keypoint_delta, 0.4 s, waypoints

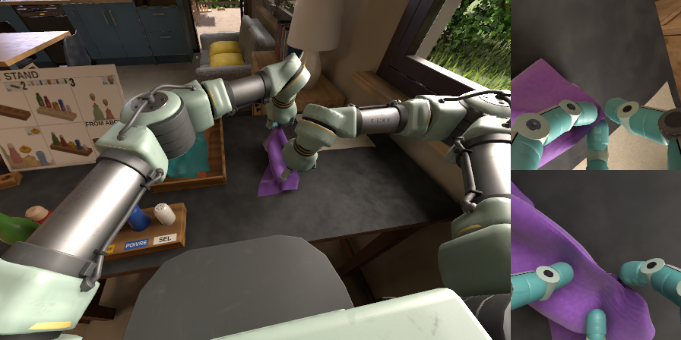R 111 440 400, -6 93 37, 39 36 -85, 44, tips 0 -29 145, 26 15 145, -26 15 145. L 76 372 550, 2 85 53, -21 -52 83, 7, tips 0 17 147, 8 -3 146, -8 -3 146. Base. Head -10 48. Camera 478, 0 75 66, 100 0 0

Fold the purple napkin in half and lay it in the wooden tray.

R500497499495496510504505490t500493502i505502502m495502502 L500500500501504494499497506t500500499i497501498m504500498 B500500500 E500500
